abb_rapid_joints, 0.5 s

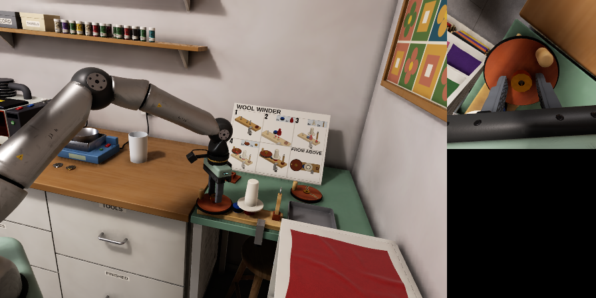R joints -25 50 -43 78 35 65 173, 654 -3 839, 0 0 -100, 26 97 0, 40. Torso joints 414. Base. Camera 77 -615 1338, 65 67 -37, 74 -67 8
MoveAbsJ [-24.8,50.0,-42.7,78.5,35.0,64.8,172.8], vmax, fine, tool0;
g_MoveTo 40.4;
Set_torso [413.5];
Set_base [0.0,0.0,0.0];

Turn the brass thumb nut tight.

MoveAbsJ [-18.7,46.4,-31.3,78.7,25.4,61.6,126.0], vmax, fine, tool0;
